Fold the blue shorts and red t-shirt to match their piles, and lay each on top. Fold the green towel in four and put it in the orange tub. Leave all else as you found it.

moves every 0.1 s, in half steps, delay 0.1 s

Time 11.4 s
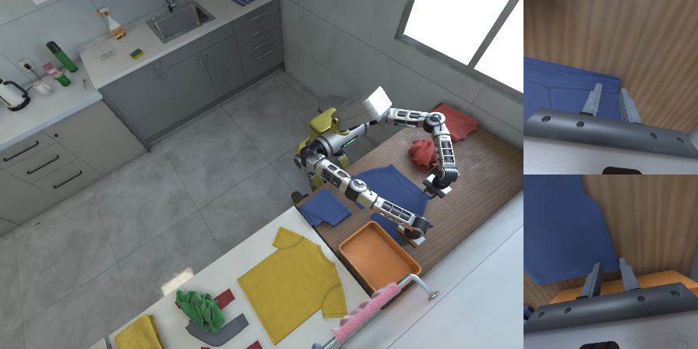C559 R625830333500600500556500417031e570777379 L672830391500600500556500417031e678769463

R499518499 L501518499
R499524499 L501524499
R500524500 L501524499499500499500
R500522500 L501522499
R500518500 L501514499
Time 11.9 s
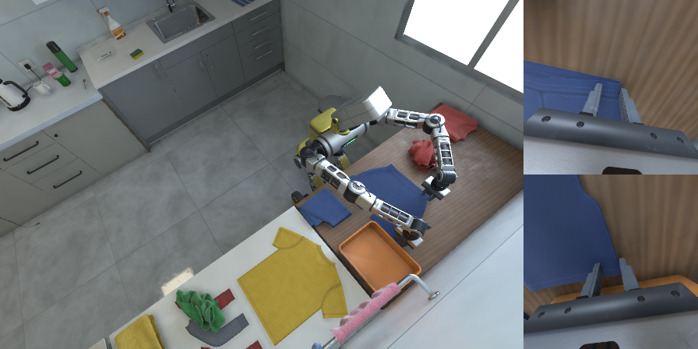C559 R625835333500600500556500417031e568778378 L673835391500600500556500417031e678772463

R500514500
R500512500
R500510500
hold
L501508499
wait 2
R500508500501500501496 L500506500500500500495
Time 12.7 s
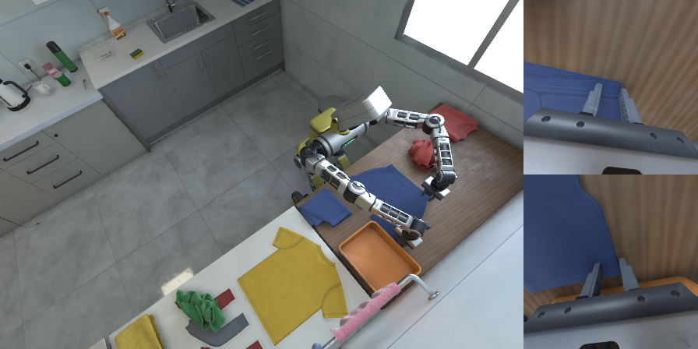C559 R625836333500600500556500417031e568779378 L673836391500600500556500417031e678772463

hold
R500508500500500500495 L501508501500500500495
R499508501 L501508501
R499510501500500500496 L500506503500500500496
L500508503
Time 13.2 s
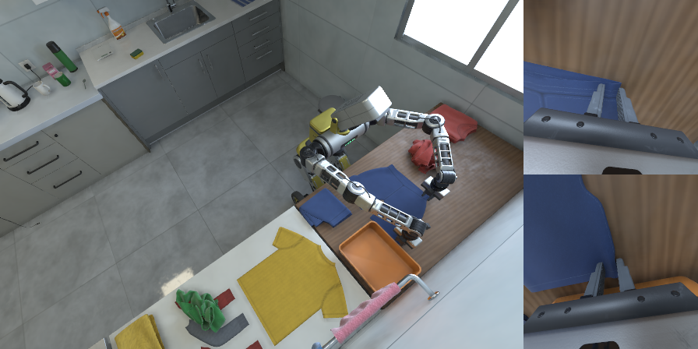C559 R624836334500600500556500417019e567779377 L672836391500600500556500417019e678772463

R500508500500500500496 L500508503501500499495
R499508501 L500508503501500499500
R499508501500500500496 L500508503500500500496
hold
R499506501500500500497 L499508504503500500497
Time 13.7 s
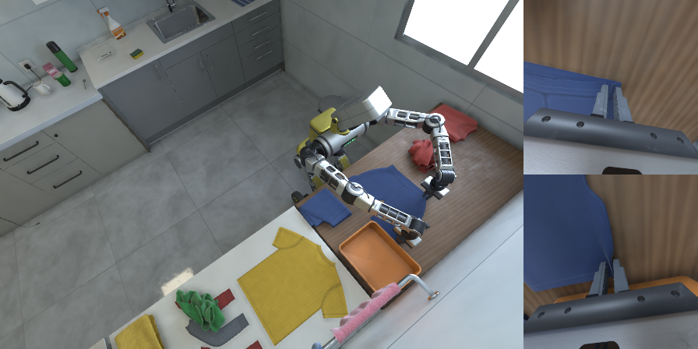C559 R624836334500600500556500417011e566778376 L672836392500600499556499417011e679772463

L499508504503500500500
R499508501500500500497 L499506504500500500497
hold
R499508501 L499506504
R497508503 L499508504503500500500
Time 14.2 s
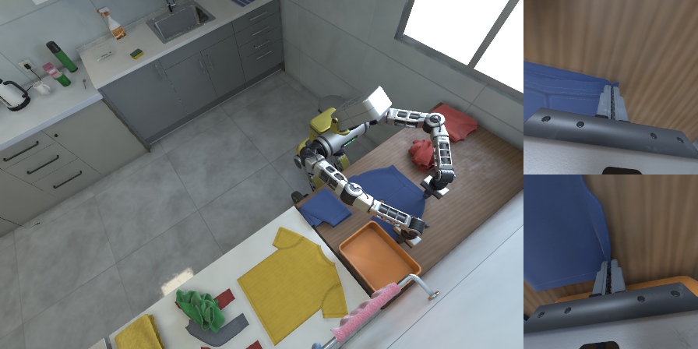C559 R624836335501600500556500417005e564777375 L672835392500600499556499417003e679772464

L499506504
R499508501
L500508503
L500508503
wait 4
R496498504 L500504503
R494488508 L499502504
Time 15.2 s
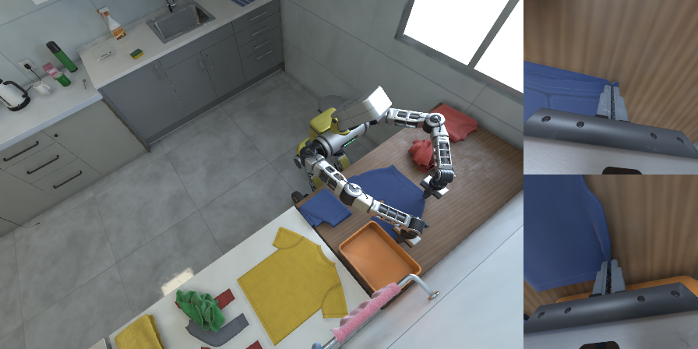C559 R624836335501600500556500417005e563776374 L672836392500600499556499417003e679772464

R493476510 L499500504
R492468511 L499496504
R490464513 L500494503503500500500
R492464514500500503500 L499492501
R490462516 L499490501
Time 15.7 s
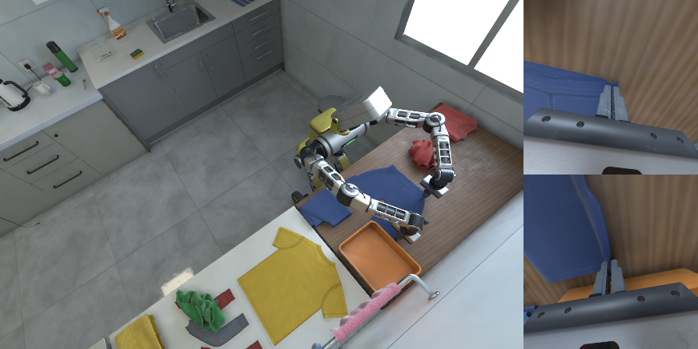C559 R622830337500600500556500417005e558771372 L671835393500600500556500417003e679772464

R489464517 L497488503
R487464518499500499500 L496486504
R486464523 L496484507499500499500
R482460527497500497500 L496482510496500499500
R480458531497500497500 L493480513494500497500
